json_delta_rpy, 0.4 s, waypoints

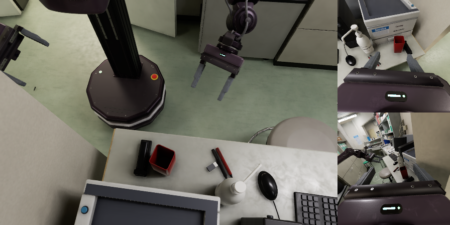R 431 26 407, 32 94 -12, 91 -34 -24, 110. L 397 494 285, 75 -33 -57, -42 -91 -3, 77. Camera 748 452 902, -39 -9 -91, -13 99 -4

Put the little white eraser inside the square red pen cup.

{"right": {"position": {"x": 0.1, "y": 0.0, "z": -0.3}, "rotation": {"roll": 0.1, "pitch": -0.1, "yaw": 0.0}}, "left": {"position": {"x": 63.2, "y": 22.6, "z": -95.5}, "rotation": {"roll": 1.2, "pitch": 4.1, "yaw": 3.1}, "grip": 0.59}}
